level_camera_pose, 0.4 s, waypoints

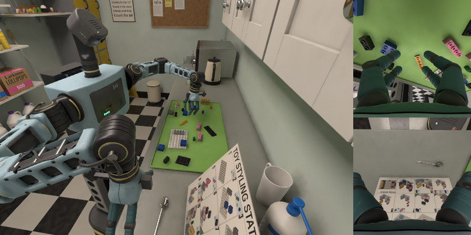R -105 414 224, 0 100 0, 12 0 99, 112, tips 19 -95 113, 19 94 113, -19 94 113, -19 -94 113. L 85 564 932, -17 98 -8, 42 0 -91, 44, tips 18 30 131, 19 -30 131, -19 -29 131, -19 29 131. Base. Camera 636, 0 55 83, 100 0 0
R474603306500600500512500599112t500500500i500500500m500500500r500500500 L521641483483598492542500409044t500500500i500500500m500500500r500500500 B500500500

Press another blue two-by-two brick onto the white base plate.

L527643518482598501491500400043
